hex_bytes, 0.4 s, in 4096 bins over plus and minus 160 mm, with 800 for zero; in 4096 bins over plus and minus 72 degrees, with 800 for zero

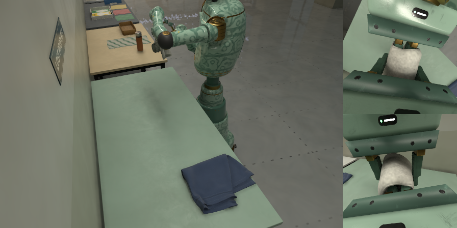R -97 604 1489, -71 23 -67, -70 -12 70, 7. L -86 610 1496, 8 99 8, 69 0 -72, 62. Base. Camera 1791, -2 63 78, 100 3 0

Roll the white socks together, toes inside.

800800800800800800F3080080880A8008008007DD800800800
